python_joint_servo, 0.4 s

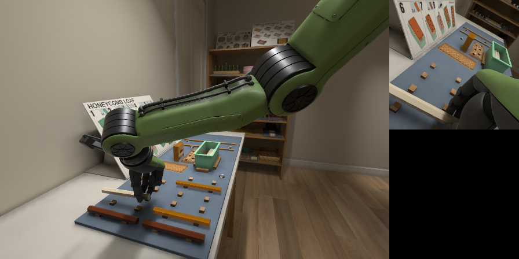R joints 13 36 59 -87 120, 383 -570 53, 12 -7 -99, -64 -76 -2, 9, tips 15 35 125, 23 59 126, 6 60 125, -10 40 60. Torso joints 870. Base. Camera 422 -135 330, -38 -89 -25, -92 39 -1
arm.servo_j([0.226, 0.622, 1.034, -1.516, 2.096])
arm.gripper.move(0.009)
arm.move_thumb(0.015, 0.035, 0.125)
arm.move_index(0.023, 0.059, 0.126)
arm.move_middle(0.006, 0.060, 0.125)
arm.move_ring(-0.010, 0.040, 0.060)
torso.move(0.870)
base.move(0.000, 0.000, 0.000)

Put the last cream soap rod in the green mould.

arm.servo_j([-0.023, 0.785, 1.198, -1.358, 2.031])
arm.gripper.move(0.000)
arm.move_thumb(0.016, 0.048, 0.120)
arm.move_index(0.022, 0.052, 0.123)
arm.move_middle(0.006, 0.054, 0.123)
arm.move_ring(-0.010, 0.041, 0.057)
